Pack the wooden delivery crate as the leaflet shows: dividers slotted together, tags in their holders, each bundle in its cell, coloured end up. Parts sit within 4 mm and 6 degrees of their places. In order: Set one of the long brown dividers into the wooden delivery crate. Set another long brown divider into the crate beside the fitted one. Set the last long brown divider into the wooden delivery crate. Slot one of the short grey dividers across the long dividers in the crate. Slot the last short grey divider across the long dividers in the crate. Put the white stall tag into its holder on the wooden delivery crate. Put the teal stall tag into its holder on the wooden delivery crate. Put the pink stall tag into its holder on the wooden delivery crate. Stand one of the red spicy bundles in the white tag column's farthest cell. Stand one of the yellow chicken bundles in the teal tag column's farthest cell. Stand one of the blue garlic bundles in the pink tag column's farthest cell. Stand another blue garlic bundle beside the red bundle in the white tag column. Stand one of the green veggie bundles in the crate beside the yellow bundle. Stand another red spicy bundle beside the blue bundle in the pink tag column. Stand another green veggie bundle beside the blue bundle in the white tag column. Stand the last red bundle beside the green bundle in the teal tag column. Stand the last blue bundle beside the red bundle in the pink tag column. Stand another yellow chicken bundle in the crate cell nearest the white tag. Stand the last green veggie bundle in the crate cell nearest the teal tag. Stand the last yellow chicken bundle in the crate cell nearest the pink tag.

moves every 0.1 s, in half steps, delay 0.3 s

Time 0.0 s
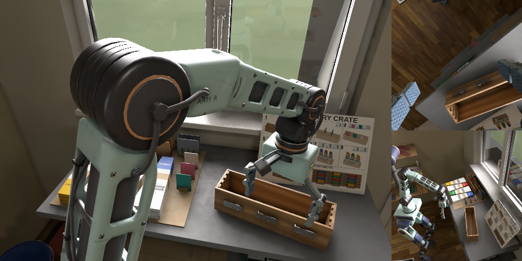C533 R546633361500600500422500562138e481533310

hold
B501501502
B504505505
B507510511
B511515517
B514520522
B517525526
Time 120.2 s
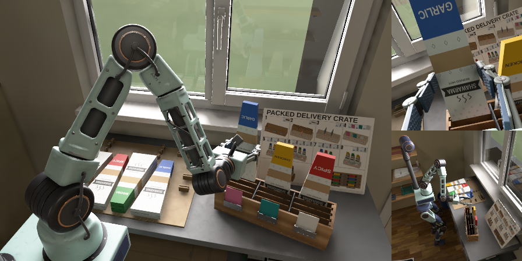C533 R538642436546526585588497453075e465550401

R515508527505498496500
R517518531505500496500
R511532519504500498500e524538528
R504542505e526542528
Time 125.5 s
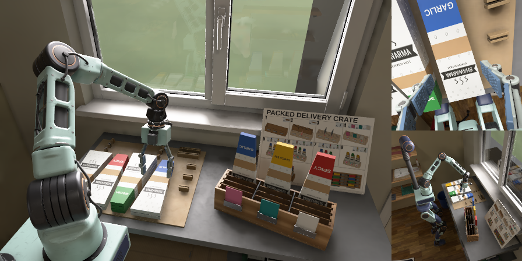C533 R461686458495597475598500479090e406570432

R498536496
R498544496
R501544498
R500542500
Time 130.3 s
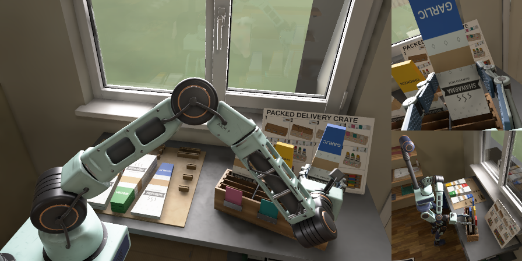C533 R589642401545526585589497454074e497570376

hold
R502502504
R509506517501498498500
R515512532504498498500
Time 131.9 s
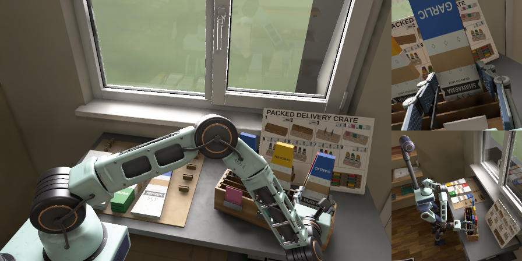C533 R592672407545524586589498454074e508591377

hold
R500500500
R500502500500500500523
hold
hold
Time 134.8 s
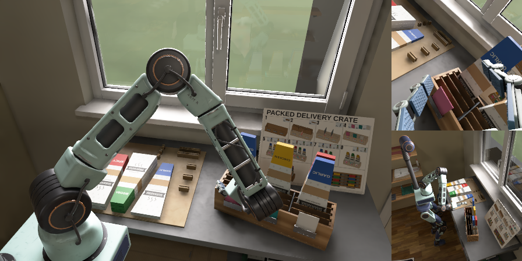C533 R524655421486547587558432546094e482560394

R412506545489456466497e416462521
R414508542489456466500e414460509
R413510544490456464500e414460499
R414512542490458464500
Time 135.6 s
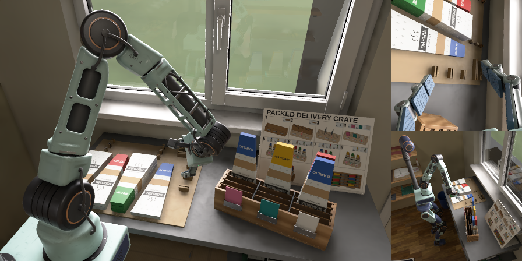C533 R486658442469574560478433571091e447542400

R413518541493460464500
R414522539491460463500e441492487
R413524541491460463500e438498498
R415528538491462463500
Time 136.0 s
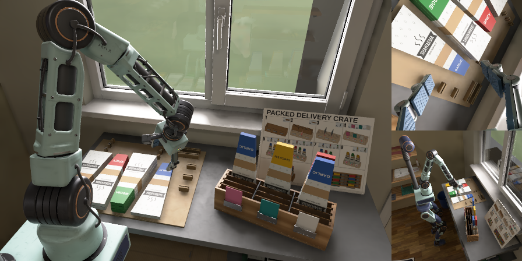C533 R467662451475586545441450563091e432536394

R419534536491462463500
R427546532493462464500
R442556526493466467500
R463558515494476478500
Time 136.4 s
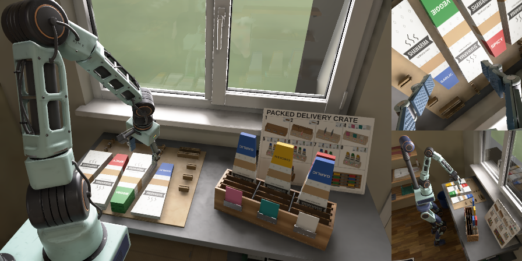C533 R448667460489594532414475544091e419536393

R486548505499492492500
R500528500501498498500
hold
hold
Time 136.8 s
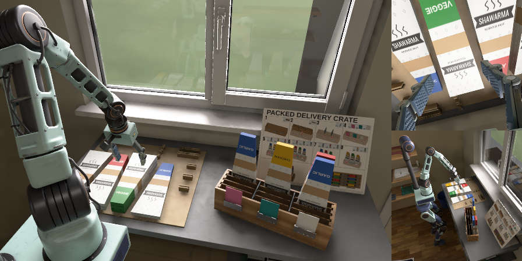C533 R436679466505597525403499522091e405542402

hold
R500518500
R500538500
R502550501
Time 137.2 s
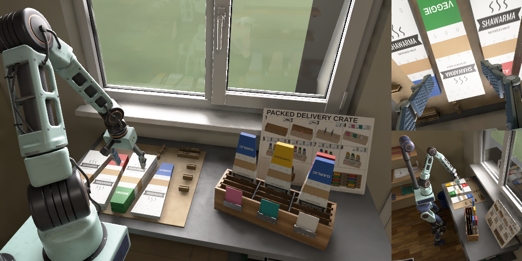C533 R436682466506596526402500521091e406543404

R502548501
R501540498e528520532
R498532499e524516524
R498518499e520508513
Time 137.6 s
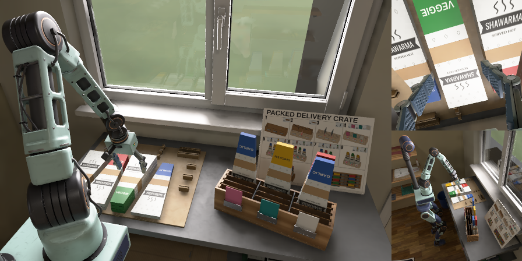C533 R436689466506596526402500522091e410546410

Re510502503
Re503500500
R499500502500500500481e501500498
Re500500500
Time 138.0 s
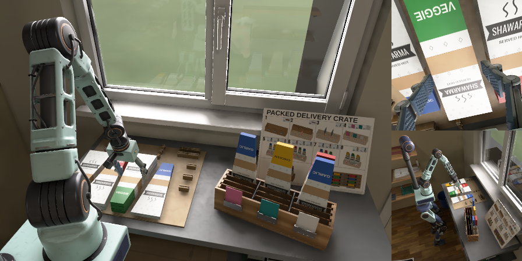C533 R436696466506596526402500521091e416549415

Re500500500
Re500500500
Re500500500
Re500500500
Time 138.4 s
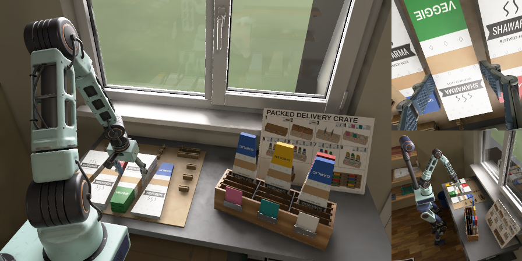C533 R436696466506596526402500522086e416549415

Re500500500
R500500500e500500500
Re502500501
R500500500500500500496
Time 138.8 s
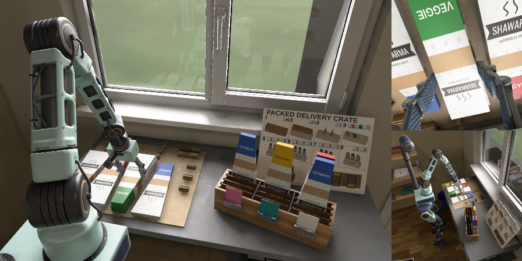C533 R436696466506596526402500522076e416549415

hold
hold
hold
R501474498500502503500e475488480
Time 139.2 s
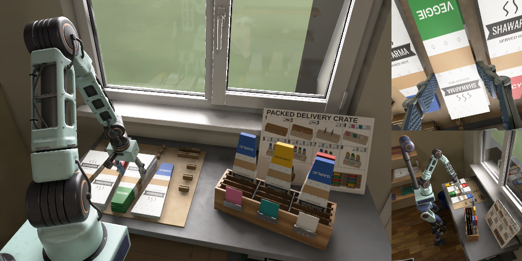C533 R436696466506596526402500522075e416549415

R504444498499506507500e466472459
R519426489505520519500e506460444
R536426480508534532500e549456440
R550430471509540540500
R558436464508542542500
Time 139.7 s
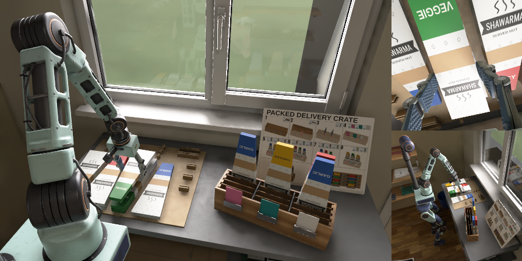C533 R436688466503596526403496525075e413546411

R562442462507542541500
R565446459507542541500
R566450457508540539500
R570452456509542537500
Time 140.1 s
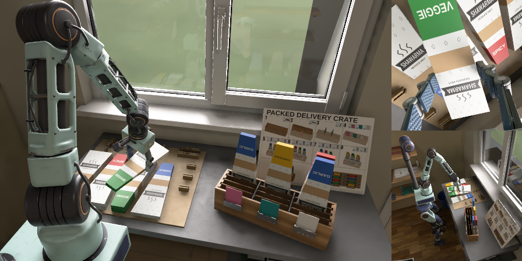C533 R447673459484592535421467551075e425537397

R571454454507542536500
R571454454507544536500
R571458454509542535500
R573460455510542536500
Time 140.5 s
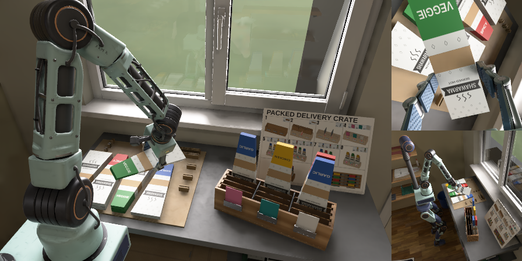C533 R462662449471583549453444568075e434535390

R576460455510542536500
R578460455510544536500
R577464456511544534500
R580466456511544534500e551520506
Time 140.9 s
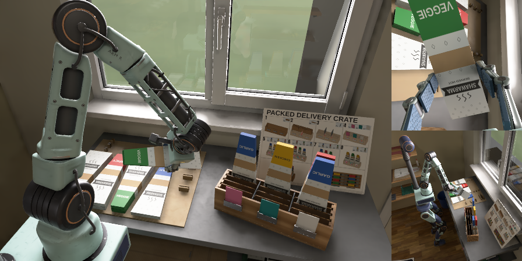C533 R478653439469570564494431572075e443535387

R583468458511544534500
R582470460511544534500
R581472461513544533500
R585474462513544533500
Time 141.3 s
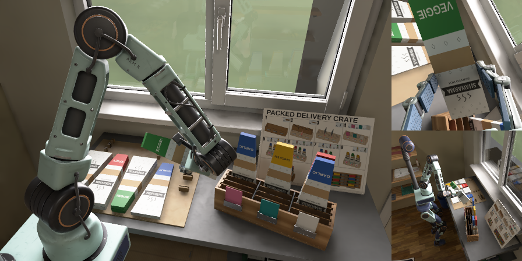C533 R495645428476556579536429561075e454539387

R588476465514546534500
R590480466515546532500
R589482470515544532500
R589486473517544533500e535522494
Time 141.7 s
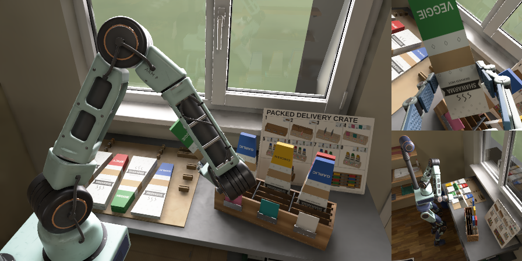C533 R513638420491544589569438537075e465543386

R591490477517546533500e531520496
R593496481517546533500e526516495
R593502488516546535500e521516499
R589510496516546535500
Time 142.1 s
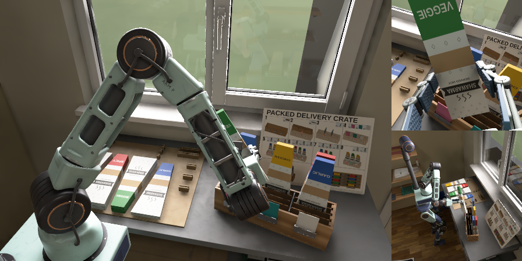C533 R532635413512533594590456504075e474548383

R582518508517544533500
R574528519517540531500
R552536528510528520500
R526534528503514510500
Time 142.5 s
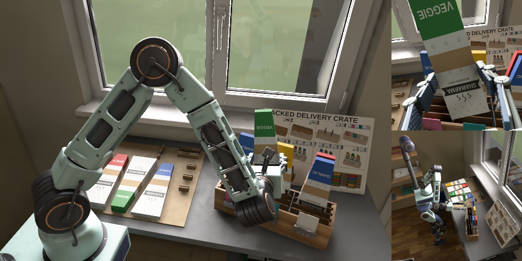C533 R552636410535527590594483469075e479552383

R511520519
hold
hold
R499500502
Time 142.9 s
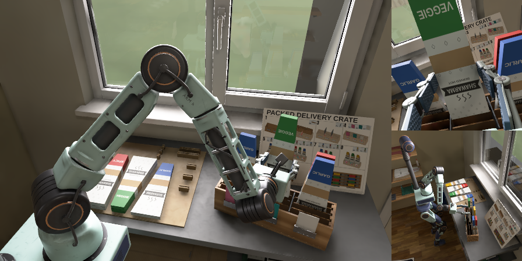C533 R562643415546526585588498453075e483556386

hold
hold
R508506519
R517512533
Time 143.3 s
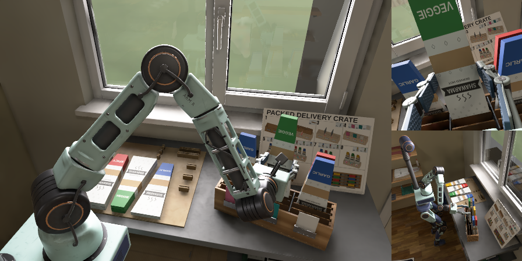C533 R562643416546526585588498453075e483557387

R514526528
R506536512
R502546501e527536514
R501554498
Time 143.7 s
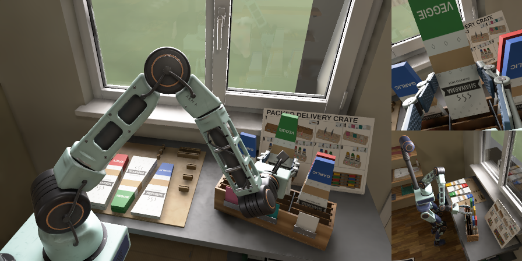C533 R565645421546526585588498453075e483558388

R500570500
R500582500
R500580500
R500568500
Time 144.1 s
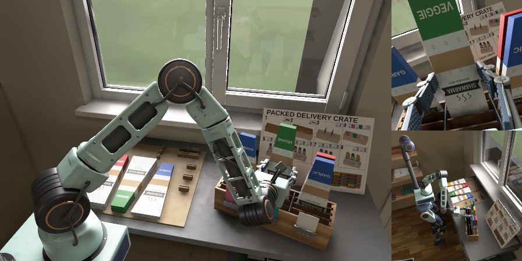C533 R565656421546526585588497453075e489565391

R498550499500500500500e521544506
R498532499e512530507
R500514500
hold
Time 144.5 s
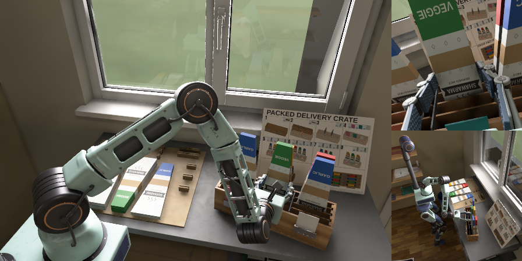C533 R565672421546526585588498453075e497578391

hold
hold
R498500499500500500522
hold
R500500500
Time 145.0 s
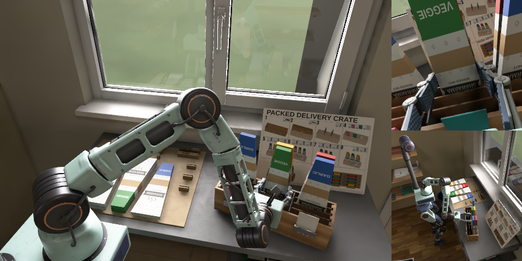C533 R565675421546526585588497453075e499582392

hold
hold
hold
hold
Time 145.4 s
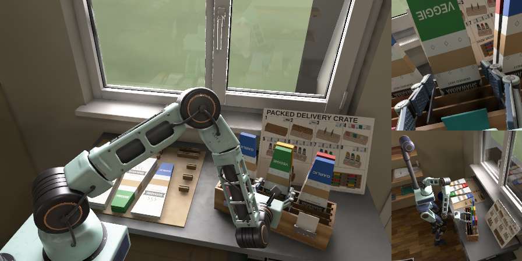C533 R565675421546526585588497453097e499582392

hold
hold
R487494477
R470484457498498503500
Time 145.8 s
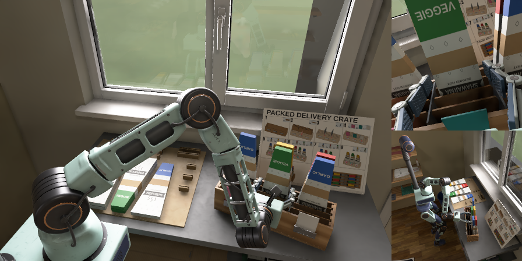C533 R565675421546526585588497453097e499582392

R441472459487496510500
R413466478477492520500e438414518
R394464503472490526500e412402528
R388470520471488528500e398402527
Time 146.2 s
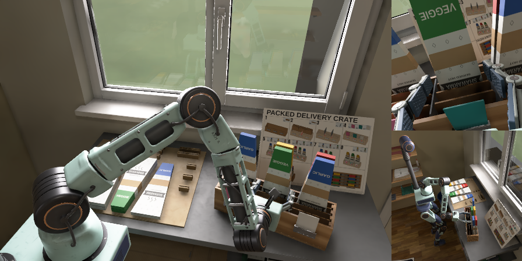C533 R562674416545527585588498453097e498580390

R387478531469486527500e391410519
R389482535470486525500e390420511
R390486541470486525500
R387490544469484524497
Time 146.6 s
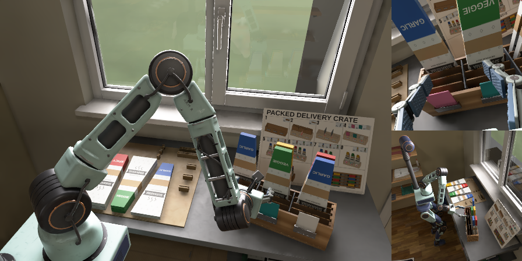C533 R541666416534550580591505458097e481560395

R386494546468484521500
R388498543470486519500
R387502544468484518500
R388504547468484515500e425478485
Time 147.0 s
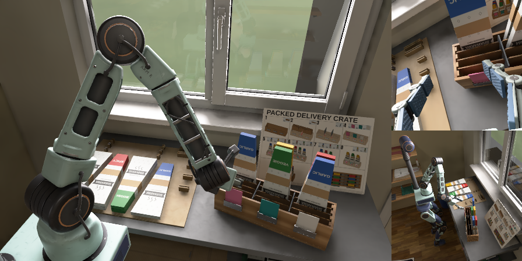C533 R517664425516571569593514465094e457544395

R392506545470486512500e432486493
R389506545471486511500e438492498
R387508544471488508500e443498509
R387510544469488507497
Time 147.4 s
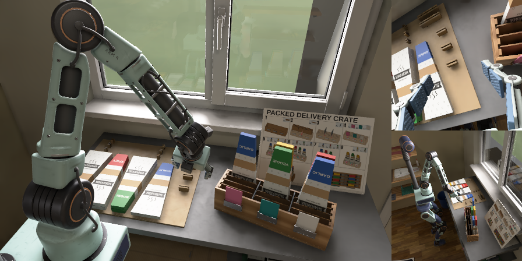C533 R493664434499586552594519471094e439536391

R387512544471490505500
R389514545472492504500
R387514544472492501500
R390516544471494498500
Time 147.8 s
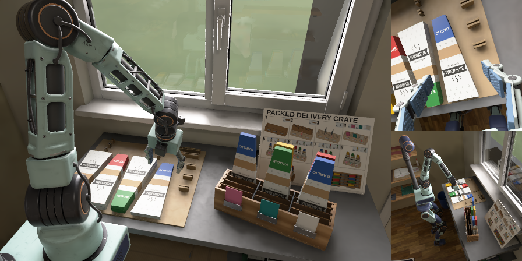C533 R468666445489595531595519475094e425535392

R390516544471494498500
R390518544472496496500
R388522543474498495500
R391530542474498495500
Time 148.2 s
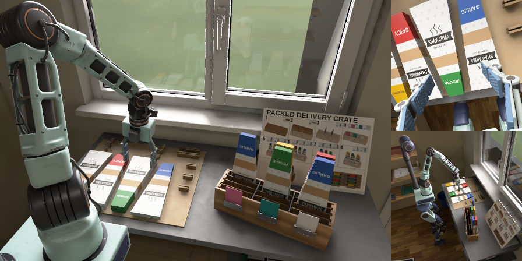C533 R444669455488599508596513477091e410540401

R404544539474498495500
R420556531477500497500
R452556519486500499500
R484548508
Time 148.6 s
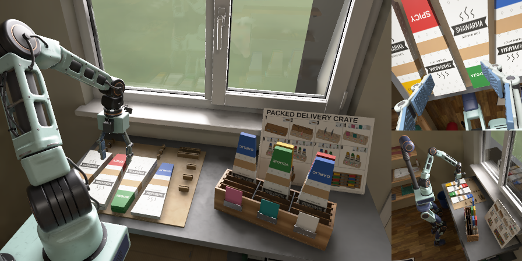C533 R421673464493599487597504478091e393553411

R500526503
R501508498
hold
R500500500
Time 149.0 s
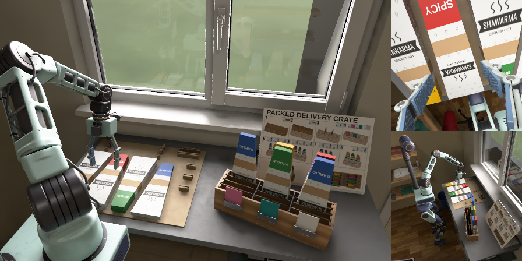C533 R409685469496596474598499479091e385567421

R502504501
R500518500e494514508
R500536500
R500548500
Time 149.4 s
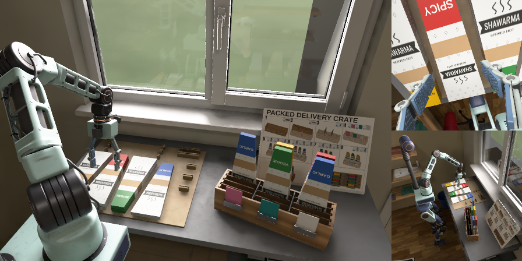C533 R409686469495597475598500478091e386567421

R500548500
R500542500
R498532499
R500518500
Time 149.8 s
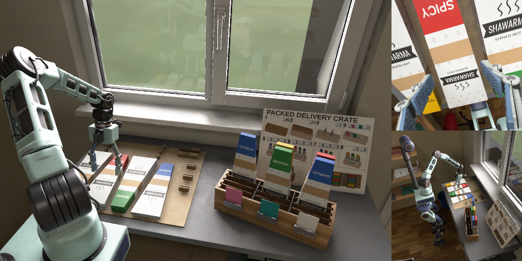C533 R409693469495597475598500479091e385571424

hold
R500500500
R500500500500500500481
hold
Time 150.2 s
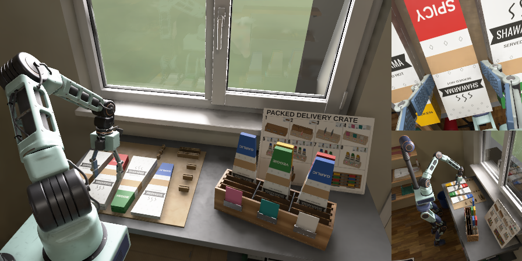C533 R409700469495597475598500478091e385575427

hold
hold
hold
hold
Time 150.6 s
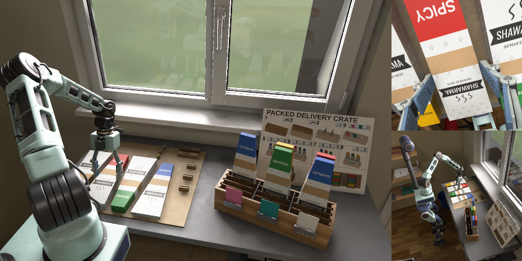C533 R409700469495597475598500478085e385575427

hold
hold
hold
R500470500502500501496
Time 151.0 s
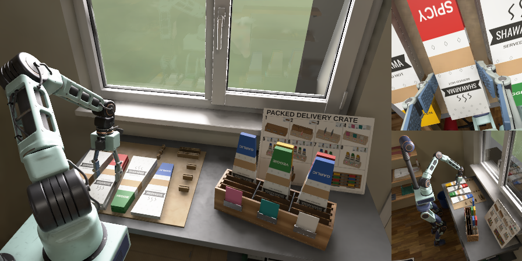C533 R409700469495597475598500478075e385575427

R506440499504498501500
R535418491516496502500
R563414483526494505500
R588420475531492506500
R599430470532492505500
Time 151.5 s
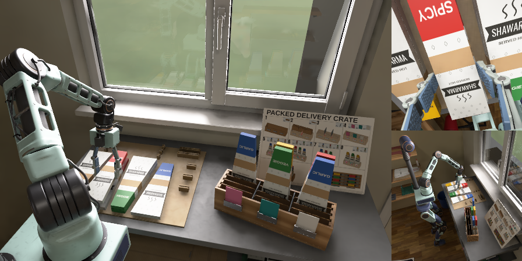C533 R410693469495597477598500479074e385570424

R603438469534496506500
R604442467532498505500
R605442465533500503500
R605444463533502503500
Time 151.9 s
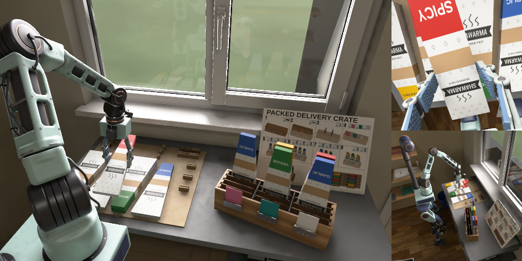C533 R427676464491600500599509485074e398548409

R606444461533506500500
R609446461534508499500
R607448459532508497500
R605448460534510496500
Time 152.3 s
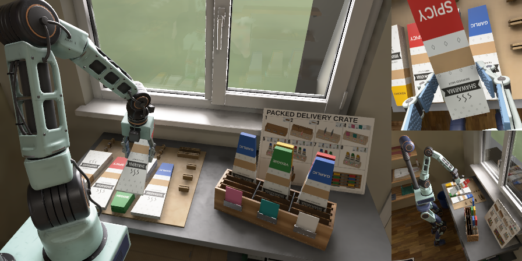C533 R450664456488596526598516489074e418535391

R607450459533514493500
R607452457533516490500
R606454458533518490500
R607456459533520487500
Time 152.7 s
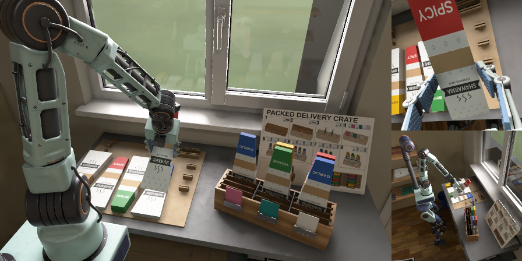C533 R473652446492586550598517486074e429530374

R610462459533522483500e523510536
R610468459534524479500
R605476465534524476500
R607484469536526473500
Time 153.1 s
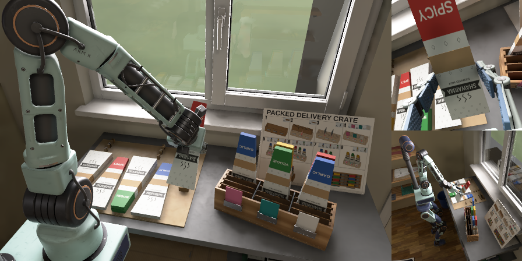C533 R496642437506570571596514477074e433529370

R603504484536526473500
R592522498534524473500
R563534513523516480500
R533536523510506490500
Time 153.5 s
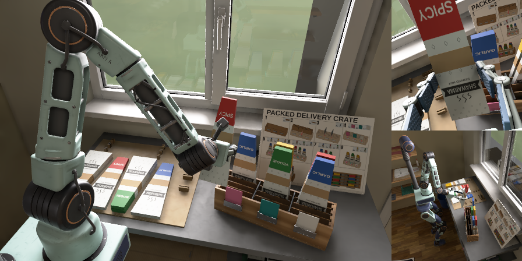C533 R520636428531546583593505463074e445535385

R508522519
R500508510
hold
hold
